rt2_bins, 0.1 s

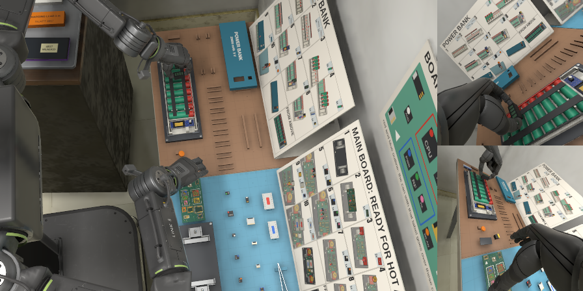R 412 27 936, 0 0 -100, 76 65 0, 81, tips 13 -10 103, 18 89 104, 3 90 105, -10 90 102, -24 88 86. L 444 329 923, 1 0 -100, -100 -7 -1, 14, tips 13 -20 104, 13 -57 105, 5 -38 52, -9 -35 47, -18 -35 43. Base. Camera 417 -417 2140, 7 39 -92, 99 -16 1

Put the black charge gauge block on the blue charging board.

0 128 128 128 128 128 128 0 128 128 128 128 128 128 128 128 128 128 128 128 128 128 128 125 109 128 128 127 125 254 128 128 128 128 128 128 128 128 128 128 128 128 128 128 128 128 128 128
